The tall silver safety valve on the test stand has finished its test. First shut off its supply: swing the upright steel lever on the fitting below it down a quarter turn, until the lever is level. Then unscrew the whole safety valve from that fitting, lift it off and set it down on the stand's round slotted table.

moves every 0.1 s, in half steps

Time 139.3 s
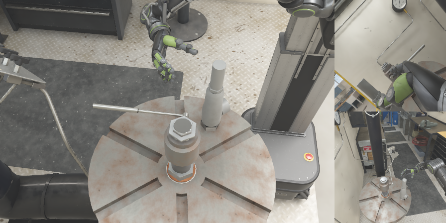C556 R508666403579501438438500421079t516502613i525597611m507598614r488598611l471596592e544620436

R489440508
R493456504
R497468503
R500482500
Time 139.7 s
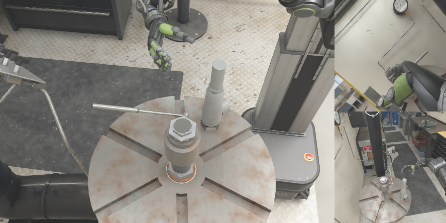C556 R506657404579500438438500421079t516502613i525597611m507598614r488598611l471595592e546616436

hold
hold
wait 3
R500502497
R497502494
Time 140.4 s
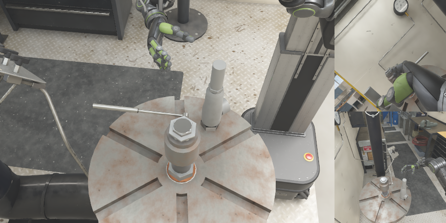C556 R506656404579500438438500421079t516502613i525597611m507598614r488598611l471595592e546616436

R497502494
hold
hold
hold
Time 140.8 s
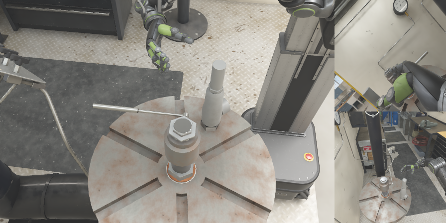C556 R505657403579500438438500421079t516502613i525597611m507598614r488598611l471595592e546616436

hold
hold
hold
hold
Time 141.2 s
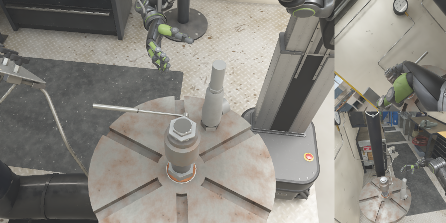C556 R505657403579500438438500421079t516502613i525597611m507598614r488598611l471595592e546616436

hold
hold
hold
hold
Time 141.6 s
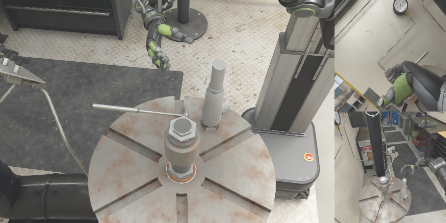C556 R505657403579500438438500421079t516502613i525597611m507598614r488598611l471595592e546616436

done
